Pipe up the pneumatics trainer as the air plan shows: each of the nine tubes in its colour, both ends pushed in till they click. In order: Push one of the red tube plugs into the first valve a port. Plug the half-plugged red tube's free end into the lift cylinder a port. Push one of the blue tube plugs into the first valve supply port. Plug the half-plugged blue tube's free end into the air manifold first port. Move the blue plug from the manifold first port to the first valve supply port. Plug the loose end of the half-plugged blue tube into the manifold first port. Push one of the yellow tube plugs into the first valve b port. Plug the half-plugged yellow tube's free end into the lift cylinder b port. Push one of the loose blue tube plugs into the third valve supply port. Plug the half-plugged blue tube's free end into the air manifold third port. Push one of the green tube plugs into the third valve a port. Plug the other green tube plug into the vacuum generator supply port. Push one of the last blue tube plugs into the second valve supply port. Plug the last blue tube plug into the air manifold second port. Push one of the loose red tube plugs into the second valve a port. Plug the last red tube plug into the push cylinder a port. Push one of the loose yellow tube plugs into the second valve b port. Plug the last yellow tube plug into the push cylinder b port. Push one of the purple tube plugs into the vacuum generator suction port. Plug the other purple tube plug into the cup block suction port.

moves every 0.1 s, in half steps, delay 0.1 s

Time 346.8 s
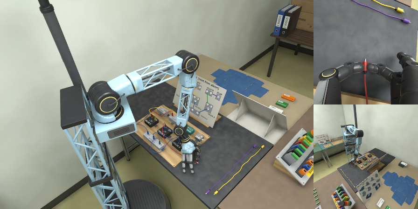C541 R529844487532586461440487421005t500483658i530595676m500512660r470607670e520672538

Rt500513493m500481489r500495503
hold
hold
R500500500500500500500
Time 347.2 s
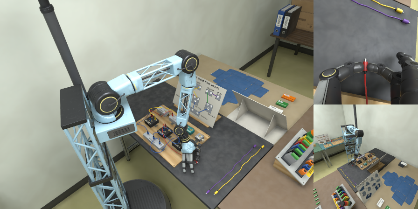C541 R529844487532586461440487421005t500484658i530594677m500512661r470606671e520672538

hold
hold
hold
Rt500512493m500482489
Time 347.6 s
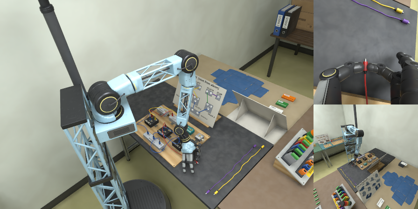C541 R529844487531586460440486421005t500484658i530594677m500512661r470606671e520672538

Rt500506497m500491495r500498501
Rt500499500m500499500r500501500
Rm500501500r500501500
Rt500499500r500499500
Rt500499500m500501500
